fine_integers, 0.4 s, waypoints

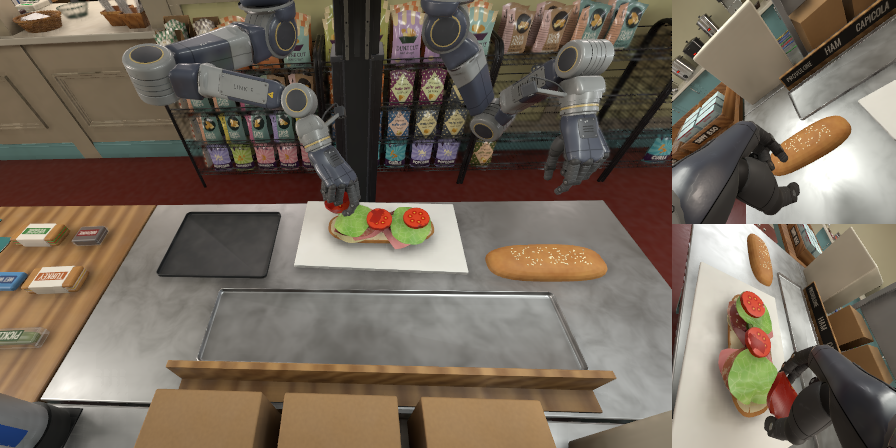R 415 -43 107, 12 -12 -98, 63 78 -2, 50, tips 15 12 124, 24 76 125, 6 77 126, -10 40 65, -21 39 58. L 403 426 156, 0 0 -100, -100 -9 0, 18, tips 15 -24 124, 15 -69 125, 6 -43 74, -10 -40 66, -21 -39 60. Base. Camera 941 6 617, -67 -7 -74, -5 100 -5
41474,-4323,10677,9929,28092,-1137,4979,1492,1202,12430,2365,7626,12502,644,7736,12561,-972,4034,6518,-2092,3930,5843,40286,42559,15601,23130,-21199,31,1752,1480,-2382,12404,1515,-6939,12507,621,-4329,7401,-981,-4048,6567,-2142,-3877,5951,0,0,0

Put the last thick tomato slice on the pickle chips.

41777,-1631,7230,11587,27064,-1337,4622,1497,1412,12425,2369,7611,12477,644,7506,12509,-977,4036,6536,-2104,3917,5776,40273,42583,15562,23122,-21194,47,1696,1485,-2392,12405,1474,-6971,12500,611,-4345,7430,-984,-4042,6544,-2094,-3894,5971,-1,-5,2
